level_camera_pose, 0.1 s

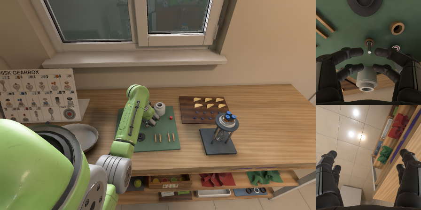R 582 518 108, 0 100 0, -38 0 93, 126, tips 18 -74 147, 18 74 147, -18 74 147, -18 -74 147. L -50 662 522, 13 97 22, -85 0 52, 19, tips 19 18 130, 18 -17 130, -18 -17 130, -18 16 130. Base. Head 28 46. Camera 703, 0 72 70, 100 0 0
R645629277500600500462500593126t500500500i500500500m500500500r500500500 L488665380513597522415500552019t500500500i500500500m500500500r500500500 B500500500 E500500

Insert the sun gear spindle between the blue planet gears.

L487666381513597522415500552020t500500501i500499501m500499501r500501501
